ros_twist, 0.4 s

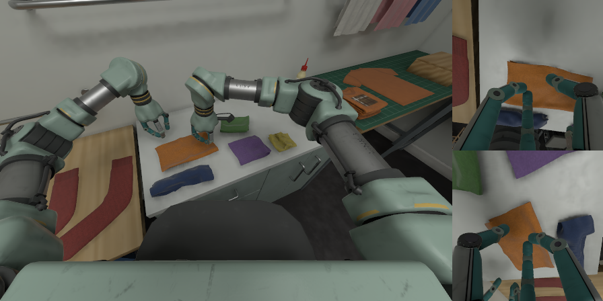R 510 84 507, 10 9 -99, -91 42 -5, 25, tips 0 -43 147, 8 5 147, -8 5 147. L 541 269 506, -5 -7 -100, 94 -34 -2, 26, tips 0 43 147, 8 -5 147, -8 -5 147. Base. Head 0 52. Camera 102 2 953, 62 0 -79, 0 -100 0

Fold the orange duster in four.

right_twist: {linear: {x: -0.042, y: 0.054, z: -0.010}, angular: {x: 0.05, y: -0.01, z: -0.39}}
right_gripper: {position: 0.025}
right_thumb: {thumb_x: 0.000, thumb_y: 0.000, thumb_z: 0.000}
right_index: {index_x: 0.000, index_y: 0.000, index_z: 0.000}
right_middle: {middle_x: 0.000, middle_y: 0.000, middle_z: 0.000}
left_twist: {linear: {x: 0.009, y: -0.029, z: -0.013}, angular: {x: -0.03, y: 0.06, z: -0.43}}
left_gripper: {position: 0.025}
left_thumb: {thumb_x: 0.000, thumb_y: 0.000, thumb_z: 0.000}
left_index: {index_x: 0.000, index_y: 0.000, index_z: 0.000}
left_middle: {middle_x: 0.000, middle_y: 0.000, middle_z: 0.000}
cmd_vel: {linear: {x: 0.000, y: 0.000}, angular: {z: 0.000}}
head: {pan: 0.00, tilt: 0.00}
